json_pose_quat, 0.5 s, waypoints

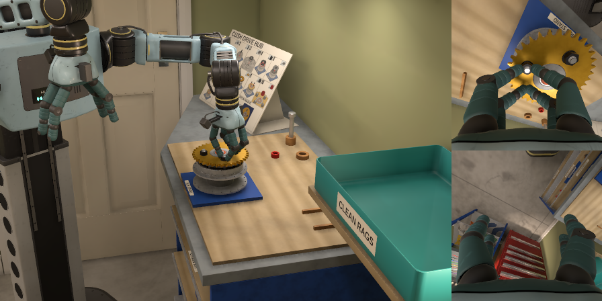R 560 -192 372, 0 0 -100, 0 100 0, 112, tips 19 -66 131, 19 66 131, -19 66 131, -19 -66 131. L 485 280 134, 0 6 -100, -100 0 0, 10, tips 19 13 130, 19 -12 130, -19 -5 127, -19 5 127. Base. Camera 1507 -717 785, -66 63 -41, 69 72 0
{"right": {"position": [0.560, -0.192, 0.372], "rotation": [0.001, 0.000, -1.000, 0.000], "gripper": 0.112, "thumb": [0.019, -0.066, 0.131], "index": [0.019, 0.066, 0.131], "middle": [-0.019, 0.066, 0.131], "ring": [-0.019, -0.066, 0.131]}, "left": {"position": [0.485, 0.280, 0.134], "rotation": [0.023, -0.708, 0.705, 0.022], "gripper": 0.010, "thumb": [0.019, 0.013, 0.130], "index": [0.019, -0.012, 0.130], "middle": [-0.019, -0.005, 0.127], "ring": [-0.019, 0.005, 0.127]}, "base": [0.000, 0.000, 0.000]}

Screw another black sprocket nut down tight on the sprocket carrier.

{"left": {"position": [0.490, 0.280, 0.132], "rotation": [0.025, -0.599, 0.800, 0.024], "gripper": 0.000, "thumb": [0.019, -0.015, 0.111], "index": [0.019, 0.029, 0.097], "middle": [-0.019, 0.029, 0.100], "ring": [-0.019, -0.028, 0.099]}}
